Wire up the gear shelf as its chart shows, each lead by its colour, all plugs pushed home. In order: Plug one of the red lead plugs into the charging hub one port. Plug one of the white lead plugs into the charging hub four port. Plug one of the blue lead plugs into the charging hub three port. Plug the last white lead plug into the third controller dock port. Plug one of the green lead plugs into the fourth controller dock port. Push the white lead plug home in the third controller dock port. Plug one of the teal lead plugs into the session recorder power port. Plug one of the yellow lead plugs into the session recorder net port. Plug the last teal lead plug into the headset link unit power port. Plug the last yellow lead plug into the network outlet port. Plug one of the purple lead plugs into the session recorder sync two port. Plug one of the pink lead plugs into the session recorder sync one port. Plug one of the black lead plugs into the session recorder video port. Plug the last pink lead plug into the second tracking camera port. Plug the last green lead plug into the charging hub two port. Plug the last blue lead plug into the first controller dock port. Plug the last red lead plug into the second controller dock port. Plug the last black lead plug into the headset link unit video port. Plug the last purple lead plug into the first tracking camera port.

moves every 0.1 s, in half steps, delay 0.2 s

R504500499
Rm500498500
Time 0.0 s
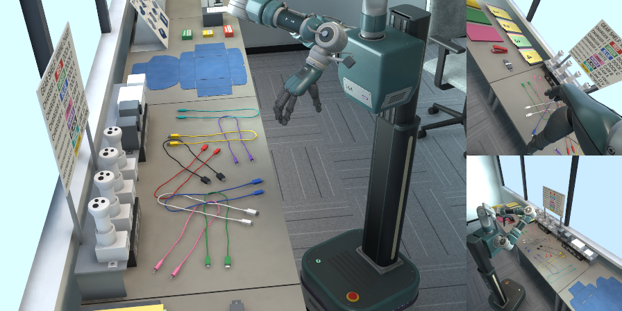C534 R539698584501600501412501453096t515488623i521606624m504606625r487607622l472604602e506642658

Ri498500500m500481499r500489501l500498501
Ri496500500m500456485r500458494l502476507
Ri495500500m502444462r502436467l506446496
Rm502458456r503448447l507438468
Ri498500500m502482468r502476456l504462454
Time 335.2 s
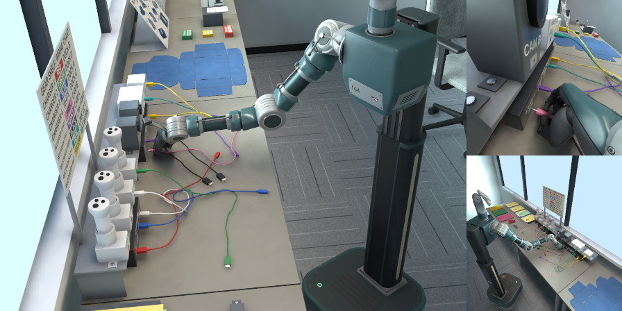C534 R415787679451587499498500600001t516535606i519555608m507545563r490543555l478542551e523737657

R504490499501514502500t502512495
Rt502514493i503485489
Rt502510495i502489492m500500499
R503496501t502507497i502491494
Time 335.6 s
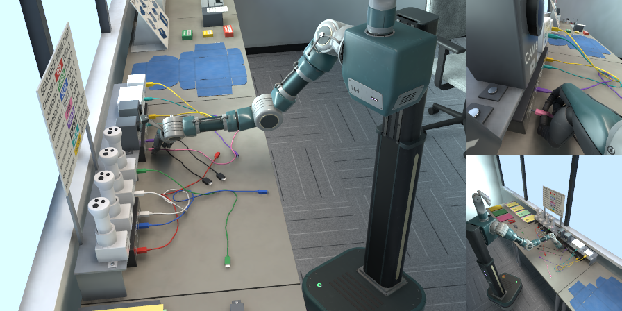C534 R414786679450587504508500600001t516534607i519555608m507545563r490543555l478542551e520736655

R502496499500500500500
Rt502509496i499489493
Rt502508497i500491494m500500501
R497498499t502508496i500490493
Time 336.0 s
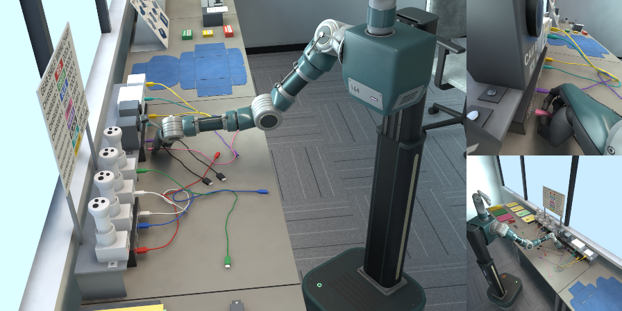C534 R414786679451587504508500600001t516534607i520555608m507545562r490543555l478542551e520736655

R492498498
R489496498
R489496498t503511495i503489492
R492496498t503512494i503487491
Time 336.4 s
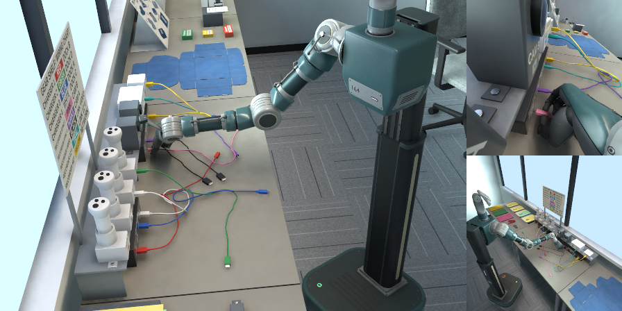C534 R413786679451587504508500600001t516534606i519555608m507545563r490543555l478542551e519735654

Rt503514493i503485490
Rt504516492i504484489
Rt504517491i504483487
Rt503515492i503485489
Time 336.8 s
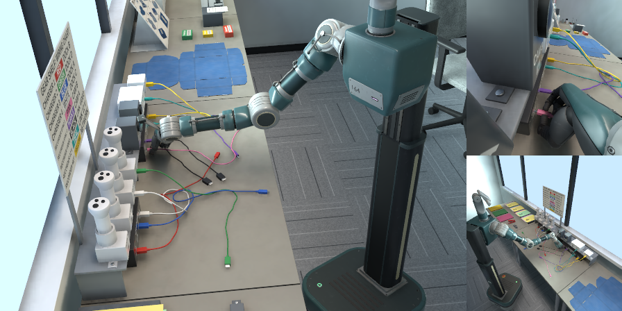C534 R412786679451587504508500600001t516535606i519556608m507545563r490543555l478542551e517733654

R500496500t501506497i501493496
R503498501t500499500i501500500
R504498499i500501500
R506498498t500497500i500502500
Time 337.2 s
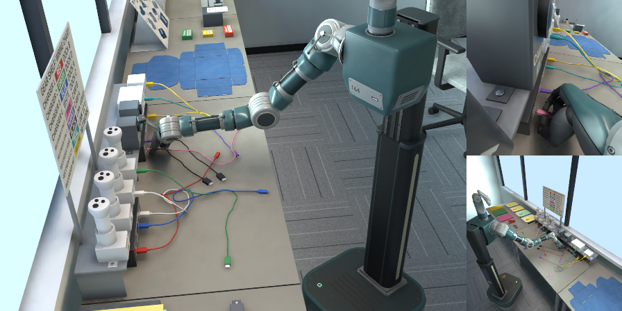C534 R412786679451587504508500600001t516535606i519556608m507545563r490543555l478542551e517734654

R516500502500494500500t500497500i499502500
R528500503500484500500t500497500i500502499e537526530
R533502502500480500500t501500500i500502499
R527502504500480500500t500501500i500501500
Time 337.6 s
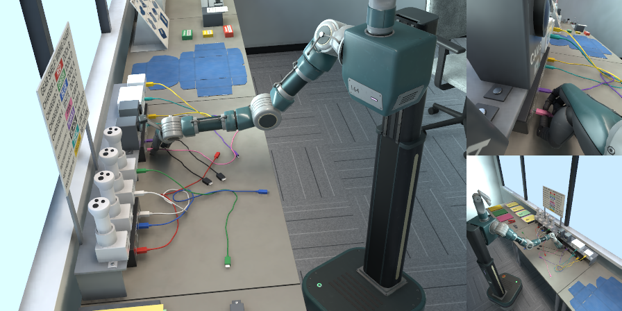C534 R414786679450587502505500600005t516532606i518558608m507545563r490543555l478542551e519735655

R516500502500488500500t501501500i500502500m500499504r500499502l500499501
Rm500499506r500498506l501498506
Rm500500506r500498504l500499504
Rm500500506r500499507l500499503
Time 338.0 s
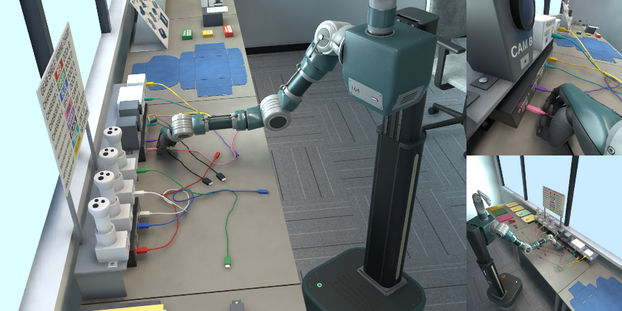C534 R418786679451587497494500600006t516532606i518560608m507545565r490542556l478541551e527740661

Rm500499505r500499505l501498503
Rm500499504l501498503
Rr500500502
Rm500500501r500500501l500500501
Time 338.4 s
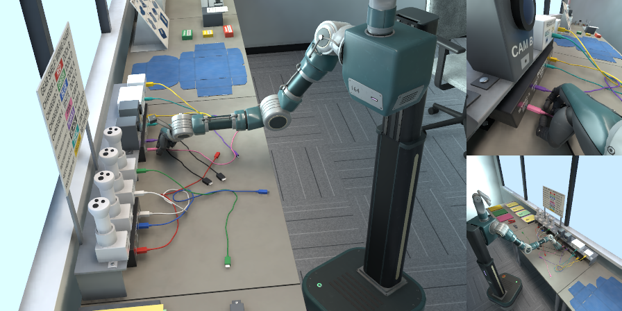C534 R418786679451587497494500600006t517532606i518561608m507544572r490540564l478539557e527740661

Rr500500501l500501501
hold
Rl500501501
hold
Rt501504500i500496500
R500496500t501505500i500495500
hold
Ri500495500
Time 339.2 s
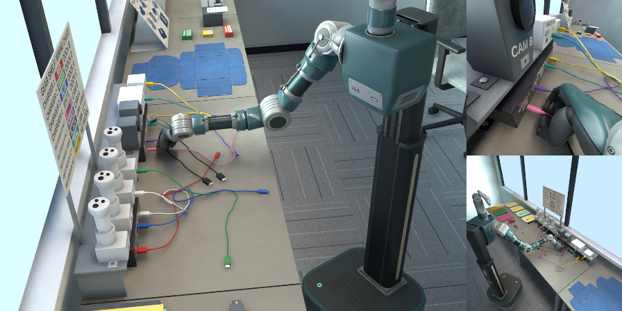C534 R418786679451587497494500600003t517533606i518560608m507544574r490540566l478539559e527740661

Ri501495500
R503496501t500501500
R500496500501498502500t500499499i500499499
R492496498t500507496i501493495m500500498r500500498l501500499
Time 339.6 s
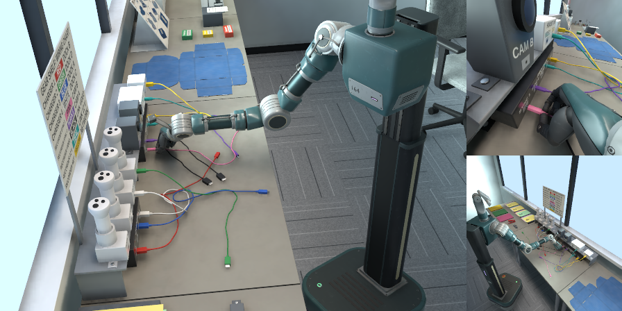C534 R418786679451587497494500600000t518536606i519554608m507544574r490540566l478539559e527740661

R485494496t501513493i502487492m500500497r500500497l501500497
R478494493499498503500t502515492i503486491m500500497
R476494492m500500497r500500497
R476494492m500500497r500500497l501501498
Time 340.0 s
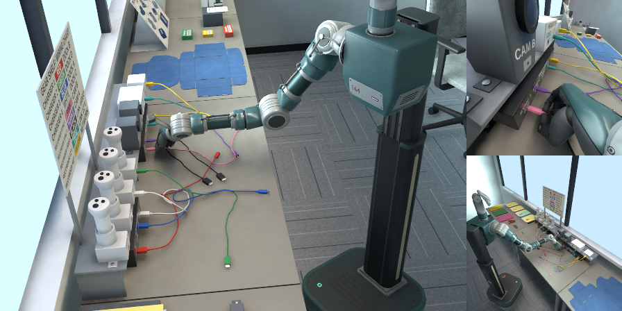C534 R417786679451587497493499600000t517537606i519554607m507544571r490540564l479539557e526739660

R471492493i503485491m500500497l501501498
R472492494498498504500m500500497r500500497l500501498
hold
Rm500500497r500501497l500500498
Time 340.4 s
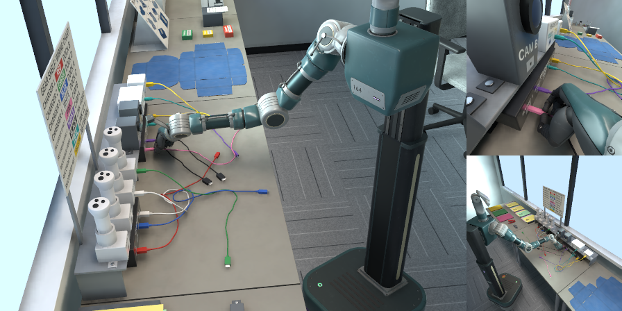C534 R416786679450587497493500600000t517537606i519554607m507544568r490540561l479540555e524738660

R473492492
R478492493i503487492
R492494498501500502500t501506497i501495496m500500502r500500502l500500501
R503496501500500500500t500495500i499507500m500500505r500499504l500500503
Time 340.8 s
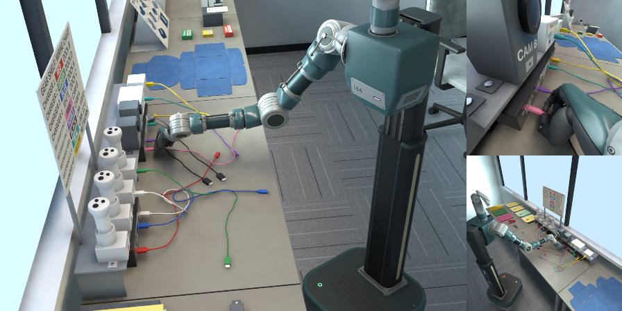C534 R416786679450586496493500600000t517537606i519554607m507544565r490541558l479540553e524738660

R504496499t500489502i498514500m500498506l500499503
R509490499t500487503i498515501l501498503
R523474502t500492501m499499504r500500502l501498503
R543458503t500498499i499503500m499502504r500500502
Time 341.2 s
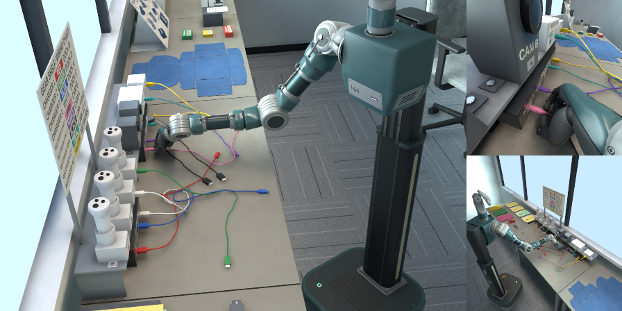C534 R416786679450586496493500600007t517531606i518563607m507542570r490540561l478540555e526739660

R567444503i500499500r500500502
R582442503r500500502l500501501
R580448504e562520528
R568460505r500500502l500501501e551514526
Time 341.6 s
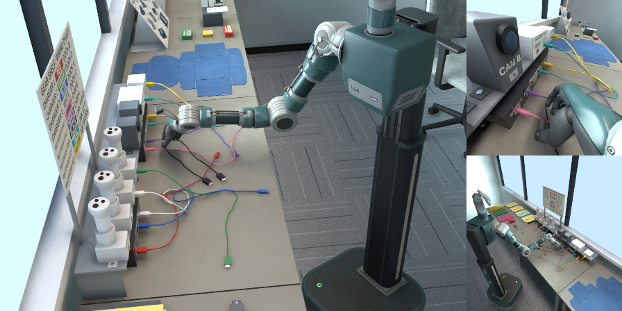C534 R426777680450586496493500600015t517526606i517568607m506544574r491540564l479538558e534743663

R553472503e538508518
R534480501l500500501
R517488501
hold
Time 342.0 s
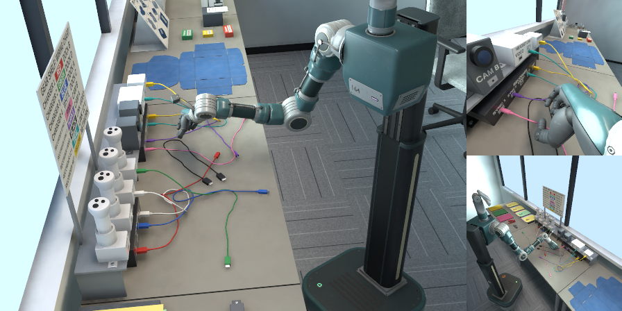C534 R440769681450586496493500600015t517526606i517568608m506544574r491540566l479539559e546747668

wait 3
Rt500500501i500500501
Rt501496507i499506509
Rt501483516i497519517
Rt501471517i498531515
Rt500467510i500527507
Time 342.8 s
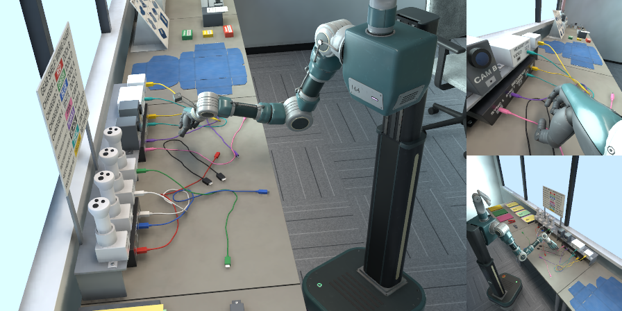C534 R441768681450586496493500600016t517525608i517570610m506544574r491540566l479539560e547747669

Rt498478502i501517499
Rt497489498
Ri500503499
hold
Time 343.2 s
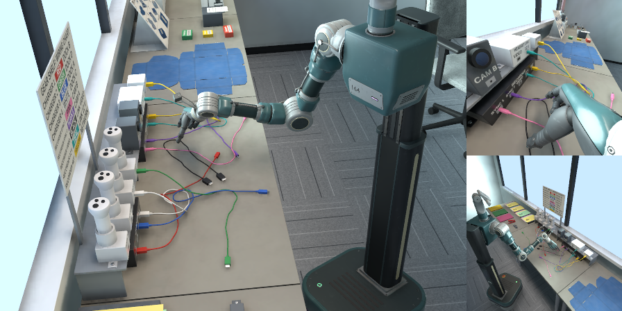C534 R441768681450586496493500600067t518491624i515603625m506544574r491540566l479539560e547747669

hold
R509500489501484502500t500509501i500495501
R513500477501466502500t500515501i500489501
R520502469501450502500t500515501i500488501
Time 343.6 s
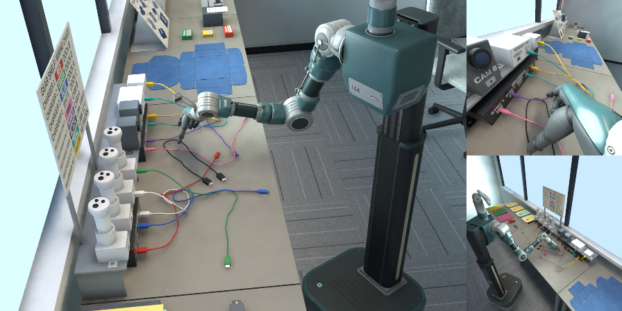C534 R441768681450586496492500600072t515488623i515605624m506544574r491540566l479539560e547747669

R522502464501442502500t500513500i500488500e552488564
R524504460499438503500t500513500i500487500e549480573
R520502458498436501500t500514500i500487500e538470575
R520502458498436501500t500513500i500487500e529462577
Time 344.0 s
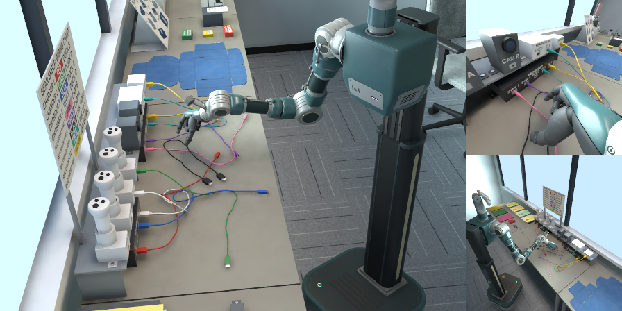C534 R445769673454586478456499590046t515506624i515590625m506544574r491540566l479539560e557746678

R520502458498436501500t500510500i500488500e518452582
R520502458497436502500t500504500i500494500m500500499r500501499l500500499
R520502458497436502500t500497500i500499500m500499500r499500500l501500500
R520502458498436501500t500502500i500498500l501500500
